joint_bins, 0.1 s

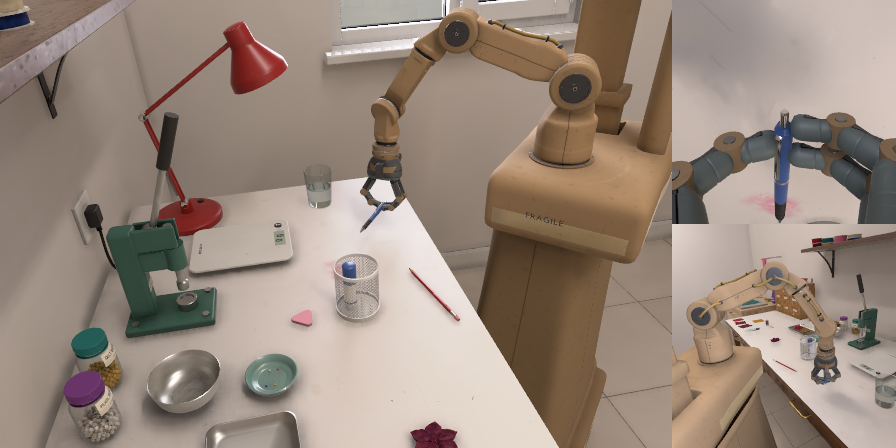R joints 74 60 88 8 38 159, 192 -335 48, 17 2 -99, -21 98 -2, 4, tips 0 -10 107, 10 10 109, -10 8 109. Torso joints 483. Camera 1070 206 631, -68 -52 -51, -58 81 -6

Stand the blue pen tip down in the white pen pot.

121 111 142 124 122 123 0 128 129 128 128 127 128 128 127 128 128
